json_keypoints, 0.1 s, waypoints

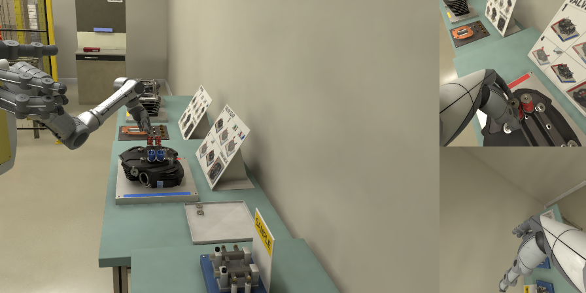R 528 -141 673, 67 74 -5, 66 -63 -40, 104, tips 9 -10 133, 25 112 135, 7 113 135, -11 113 131. L 36 898 186, 54 -22 -81, 32 -84 44, 12, tips 16 -31 122, 18 -70 124, 7 -47 75, -11 -44 67. Base. Camera 989 -608 790, -36 87 -35, 92 40 5
{"right": {"points": [447.6, -229.1, 678.7, 487.4, -101.5, 697.8, 569.5, -179.6, 648.2], "thumb": [8.8, -10.0, 133.1], "index": [24.9, 112.2, 134.9], "middle": [6.5, 112.7, 135.3], "ring": [-11.4, 113.1, 131.3]}, "left": {"points": [-29.2, 924.1, 283.0, 41.0, 884.5, 192.8, 30.8, 910.8, 178.8], "thumb": [16.4, -30.6, 122.3], "index": [17.9, -69.7, 123.8], "middle": [7.2, -47.0, 75.1], "ring": [-10.8, -44.3, 67.2]}, "base": [0.0, 0.0, 0.000]}

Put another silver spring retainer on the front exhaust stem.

{"right": {"points": [447.6, -229.1, 678.5, 487.4, -101.6, 697.8, 569.5, -179.6, 648.2]}, "left": {"points": [-28.8, 923.0, 280.7, 41.2, 884.7, 189.9, 31.9, 908.7, 177.2], "thumb": [16.8, -31.8, 122.0], "index": [18.4, -68.1, 123.9], "middle": [7.2, -47.0, 75.0], "ring": [-10.8, -44.4, 67.1]}}
